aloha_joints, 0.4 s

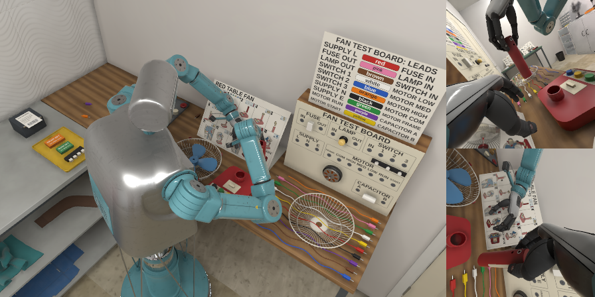R joints 58 16 -47 119 31 -100 3, 482 -53 252, 32 -25 -91, 62 79 0, 30, tips 15 23 124, 21 68 126, 4 67 125. L joints 104 26 -142 77 25 39 72, 506 84 119, -11 -37 -92, -27 90 -33, 60, tips 15 -9 124, 21 -84 125, 4 -84 125. Torso joints 350. Base. Camera -235 -810 1281, 41 57 -71, 83 -56 2
[1.811, 0.459, -2.484, 1.345, 0.432, 0.674, 1.264, 0.62, 0.015, -0.009, 0.124, 0.021, -0.084, 0.125, 0.004, -0.084, 0.125, 1.011, 0.287, -0.818, 2.077, 0.536, -1.753, 0.055, 0.31, 0.015, 0.023, 0.124, 0.021, 0.068, 0.126, 0.004, 0.067, 0.125, 0.350, 0.000, 0.000, 0.000]

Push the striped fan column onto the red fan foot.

[1.811, 0.459, -2.484, 1.346, 0.432, 0.673, 1.263, 0.62, 0.015, -0.009, 0.124, 0.021, -0.084, 0.125, 0.004, -0.084, 0.125, 1.246, 0.139, -1.202, 2.005, 0.461, -2.015, 0.757, 0.16, 0.018, 0.054, 0.114, 0.020, 0.047, 0.119, 0.005, 0.057, 0.121, 0.350, 0.000, 0.000, 0.000]
